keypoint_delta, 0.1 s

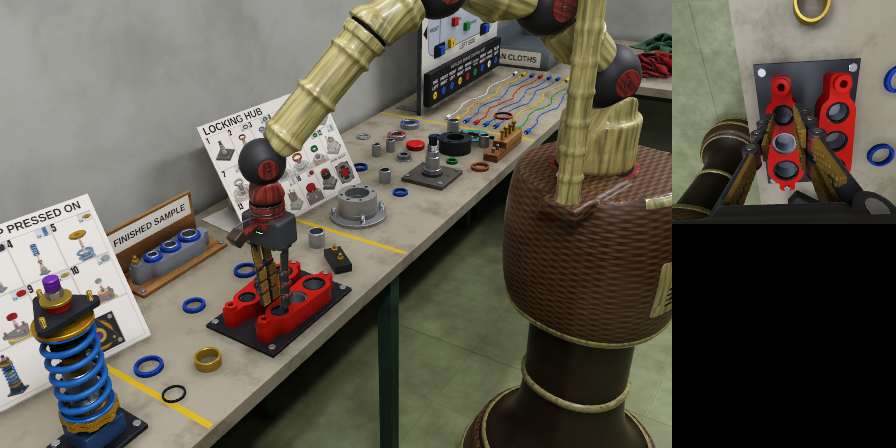R -147 718 1042, 0 100 0, -81 0 59, 27. Base. Camera 799, -2 48 88, 100 5 0

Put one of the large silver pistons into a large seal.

R504482502516501486481501511 B500500500
